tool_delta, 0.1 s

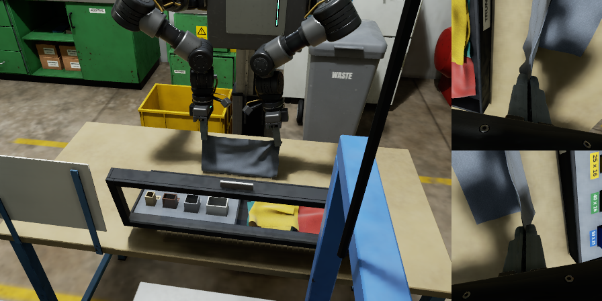R -75 741 1085, 1 99 -16, -16 -15 -98, 2. L 173 740 1046, 18 97 -18, 18 15 97, 2. Base. Camera 884, 0 60 80, 100 0 0

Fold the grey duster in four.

R498483507492500500498 L503517506508500500499 B500500500
